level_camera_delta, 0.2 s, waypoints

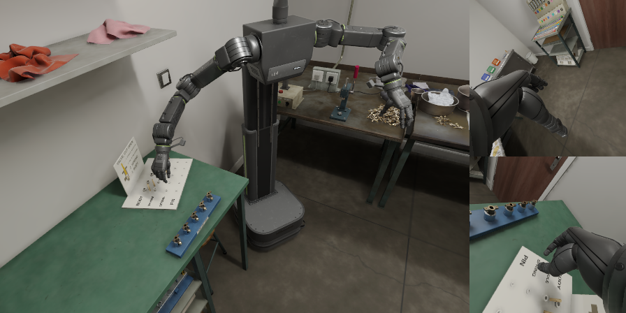R -335 751 786, 0 100 0, -20 0 -98, 8, tips 12 25 105, 13 54 106, 6 36 62, -9 34 55, -18 33 50. L 577 564 862, 0 100 0, -44 0 90, 81, tips 13 10 103, 18 -89 104, 3 -90 105, -11 -90 102, -24 -88 86. Base. Camera 880, -4 64 77, 100 6 0

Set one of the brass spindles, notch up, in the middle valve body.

R480502573501501500499t500500500i500500500m500500500r500500500l500500500 L500500500500500500500 B500500500
